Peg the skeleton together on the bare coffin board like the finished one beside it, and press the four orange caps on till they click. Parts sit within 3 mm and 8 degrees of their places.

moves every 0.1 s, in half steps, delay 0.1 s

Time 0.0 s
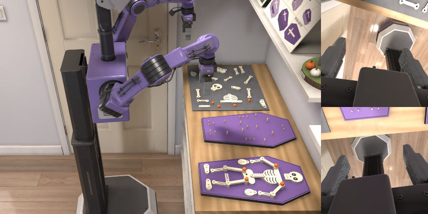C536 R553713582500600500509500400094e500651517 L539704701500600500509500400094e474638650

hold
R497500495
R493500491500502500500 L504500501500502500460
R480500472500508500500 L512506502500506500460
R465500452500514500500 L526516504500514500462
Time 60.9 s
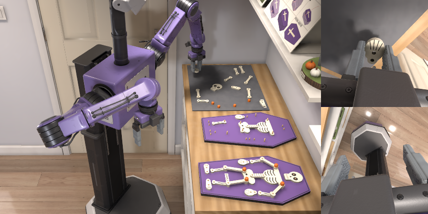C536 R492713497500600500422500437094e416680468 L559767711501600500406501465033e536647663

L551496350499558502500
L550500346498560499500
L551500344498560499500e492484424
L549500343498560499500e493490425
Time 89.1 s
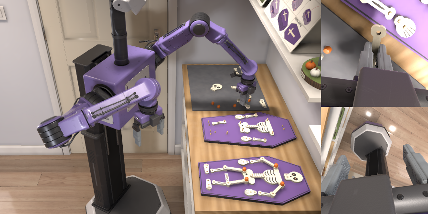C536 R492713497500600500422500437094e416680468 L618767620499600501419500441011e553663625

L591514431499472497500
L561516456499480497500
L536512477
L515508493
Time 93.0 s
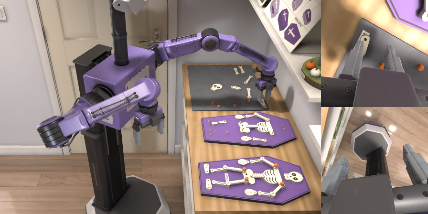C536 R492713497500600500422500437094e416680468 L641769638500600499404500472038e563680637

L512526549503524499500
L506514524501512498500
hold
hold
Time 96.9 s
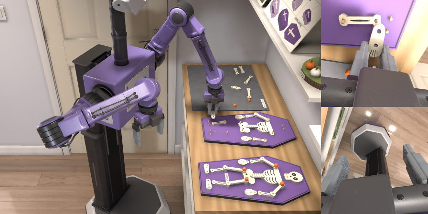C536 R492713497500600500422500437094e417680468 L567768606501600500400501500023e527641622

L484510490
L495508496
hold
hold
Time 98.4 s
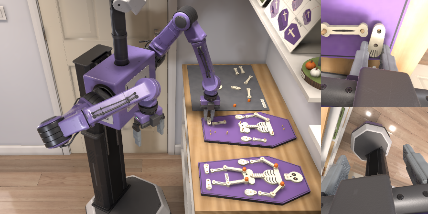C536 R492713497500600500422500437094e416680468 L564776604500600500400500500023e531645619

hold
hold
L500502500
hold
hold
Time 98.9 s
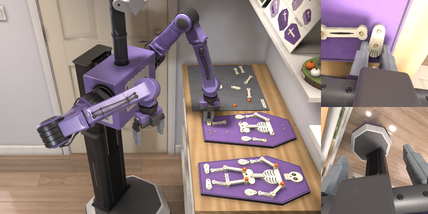C536 R492713497500600500422500437094e416680468 L564778604500600500400500500023e533646618

L500502500500500500510
L500502500500500500508
hold
hold
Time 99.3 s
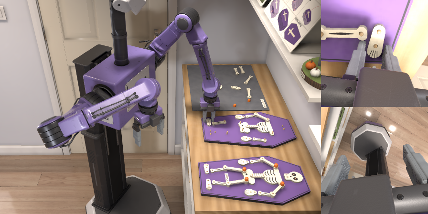C536 R492713497500600500422500437094e416680468 L564778604500600500400500500031e533647618

L500496500
L499488502
L499472502
L501450503e462470511
L510442514500494500507e459468519
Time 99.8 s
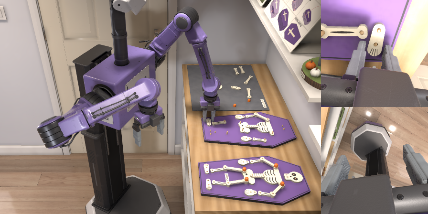C536 R492713497500600500422500437094e416680468 L564775605500600500400500500031e530644619

L521448531500488500500e469474525
L537466556500476500500
L558484581499466502500
L573496604500456500500
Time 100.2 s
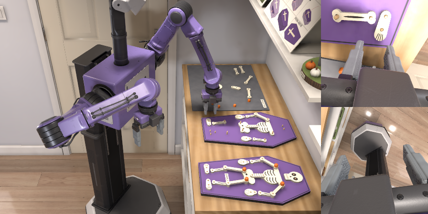C536 R492713497500600500422500437094e416680468 L567767609501600500400501493038e526640623

L580500617500452500500
L583500622502450501500
L585500623502448501500
L587500624503448499500e551530536
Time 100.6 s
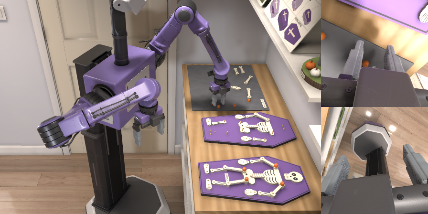C536 R492713497500600500422500437094e416680468 L582767631500600499407499462038e536644634

L587500624503448499500e550534538
L586500625501448498500e550538538
L586502625501448498500e552546543
L587504624501448498500
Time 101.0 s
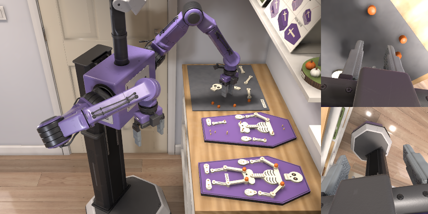C536 R492713497500600500422500437094e416680468 L598767652500600499424499435038e544650641

L585508621503448499500
L576518611502452501500
L565530594503460499500
L547532569501472498500
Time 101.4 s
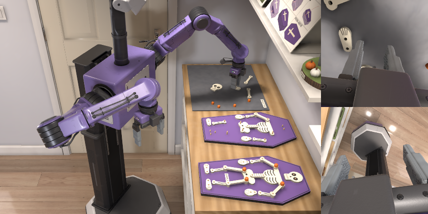C536 R492713497500600500422500437094e416680468 L610768671500600500444499417038e552658647

L532526541501482498500
L516514519
hold
hold
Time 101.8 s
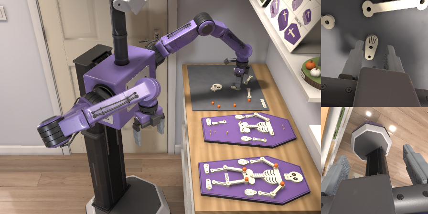C536 R492713497500600500422500437094e416680468 L617773681500600500456500410038e557667653

L500500500
hold
hold
L502510501
L504518501500498500500
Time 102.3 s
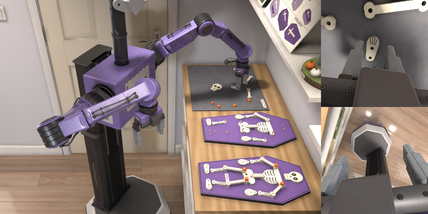C536 R492713497500600500422500437094e416680468 L617773681500600500456500410038e557667653

L504528501
L504530501
L501528503
L502520501
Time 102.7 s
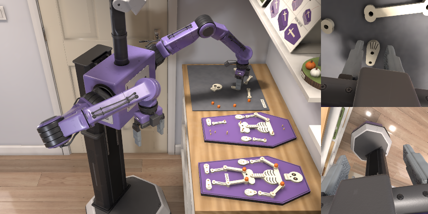C536 R492713497500600500422500437094e416680468 L618778681500600500457500410038e559671653

L502512501
L500506500500500500462
L500502500
hold
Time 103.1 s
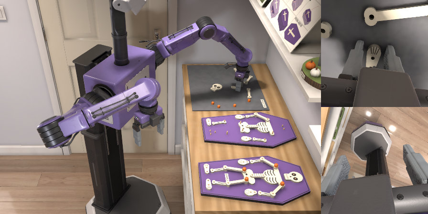C536 R492713497500600500422500437094e416680468 L618780681500600500457500410029e559672654

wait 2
L500492500
L499482497
L495458490500504500500
L489438477500508500500
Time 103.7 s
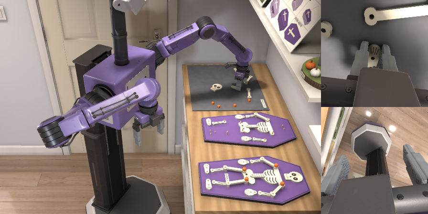C536 R492713497500600500422500437094e416680468 L618779681500600500457500410023e559671654

L474434450500516500500
L459444421500522500500e460432451
L445466390500532500500e457436437
L436484372500538500500
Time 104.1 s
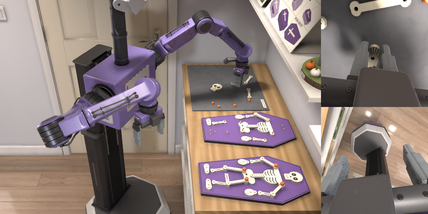C536 R492713497500600500422500437094e416680468 L613768671501600500448500414023e552658646

L430496361499542502500
L429500359499544502500
L427502356499544502500
L427502356499544502500
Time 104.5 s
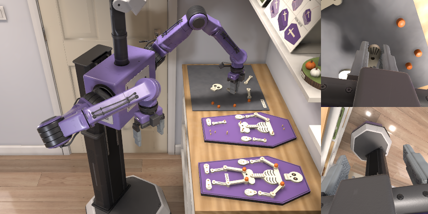C536 R492713497500600500422500437094e416680468 L603766650501600500431501428023e545651637

L428500354499544502500
L428500354499544502500e453480436
L428500354497544501500e454484434
L427500356497542501500e453488436
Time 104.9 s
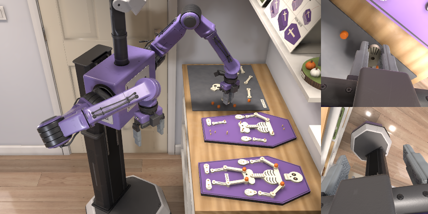C536 R492713497500600500422500437094e416680468 L588767622500600501412501452023e535646623

L427500356497542501500e456494441
L427502356500544500500
L429502357500544500500
L432504360497542501500
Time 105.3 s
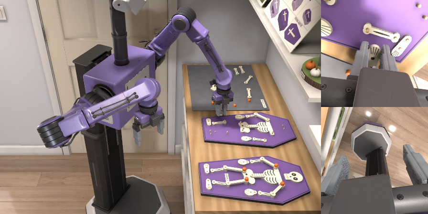C536 R492713497500600500422500437094e416680468 L577767600500600501404501473023e528645614

L441510378497536501500e483512464
L451516401497528501500e502514477
L467516434497518501500e512512490
L482512461497510501500e513508499
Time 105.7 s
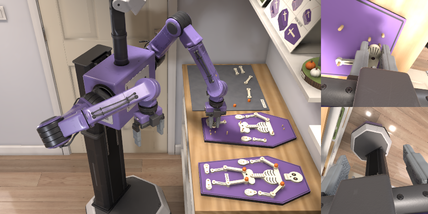C536 R492713497500600500422500437094e416680468 L566769577501600501400501497023e524647606

L494508483e512506502
L498506495
L499504497
L500502500
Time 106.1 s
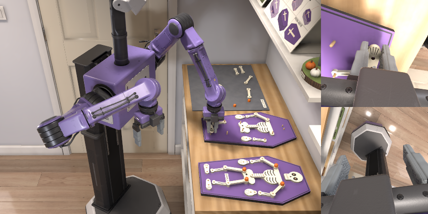C536 R492713497500600500422500437094e416680468 L564770573500600500400500500023e526648606

hold
hold
hold
L500506500500506500500
L497510501500512500500
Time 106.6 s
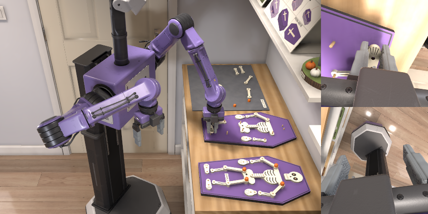C536 R492713497500600500422500437094e416680468 L564770573500600500400500501023e526648606

L497514501500512500500
L497514501500508500500
L500518500500504500500
L500520500
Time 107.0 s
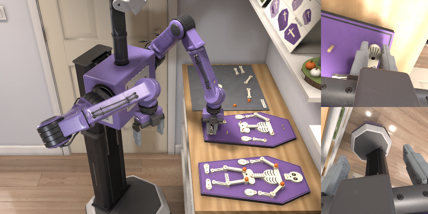C536 R492713497500600500422500437094e416680468 L564773573500600500400500507023e527649606

L500520500
L500518500
L500518500
L499518502
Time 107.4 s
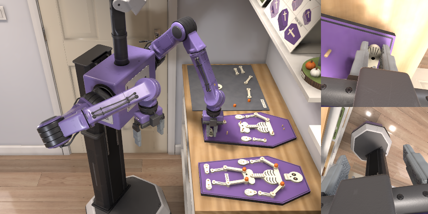C536 R492713497500600500422500437094e416680468 L564777573500600500400500507023e529652604

hold
L500506500
hold
hold
L500502500500500500510
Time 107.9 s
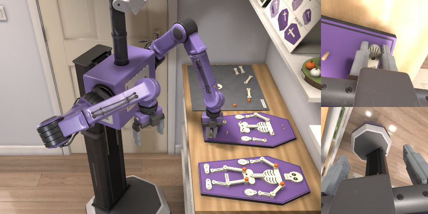C536 R492713497500600500422500437094e416680468 L564778573500600500400500507022e530652604

L500502500500500500509
hold
hold
L500498500
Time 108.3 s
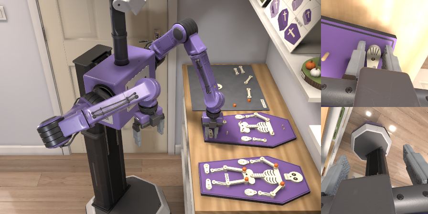C536 R492713497500600500422500437094e416680468 L564778573500600500400500507031e530653604

L500492500
L500482500
L501460503
L505444508500500500495
L516442525
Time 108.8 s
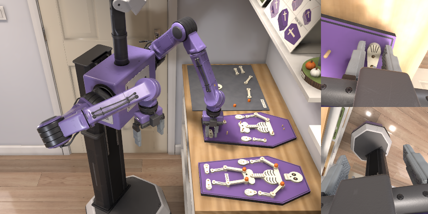C536 R492713497500600500422500437094e416680468 L564775573500600500400500507031e529651605

L530456545500502500500
L553476575
L571490601
L585498621500502500500e545500568
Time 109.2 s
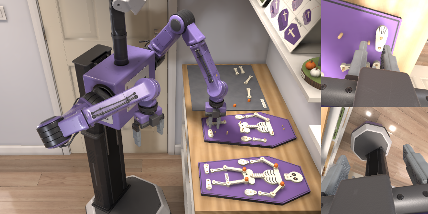C536 R492713497500600500422500437094e416680468 L569767580500600500400500508026e528646613

L590500631500504500500
L593500635
L593500635503504499500
L595502635
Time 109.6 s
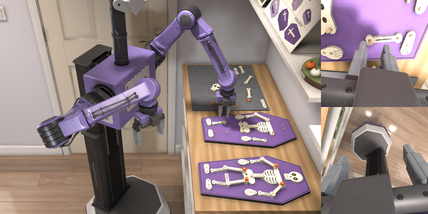C536 R492713497500600500422500437094e416680468 L586766605500600499401500510026e539647630

L595500635503502499500
L595500635501502498500
L594500637
L594500637501504498500
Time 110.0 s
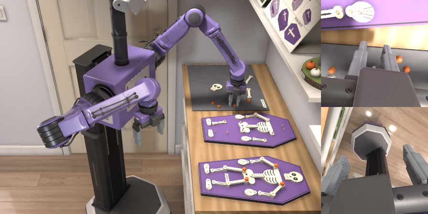C536 R492713497500600500422500437094e416680468 L601767626500600499401500511026e545651641

L595500635
L594506633503504499500
L592512628
L580524613
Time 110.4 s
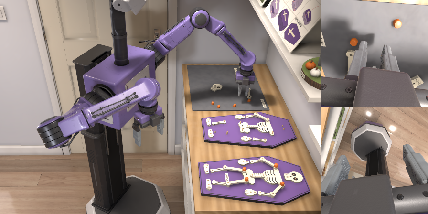C536 R492713497500600500422500437094e416680468 L617767649500600499401500513026e552660655

L565530590
L542528560501502498500
L524518532
L512508513
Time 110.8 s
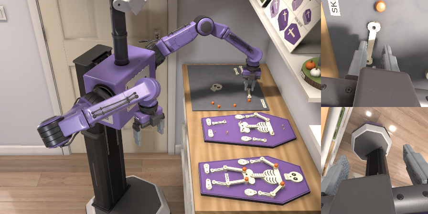C536 R492713497500600500422500437094e416680468 L629772667499600500401499514026e558673662

hold
L503500499
hold
hold
L501508498
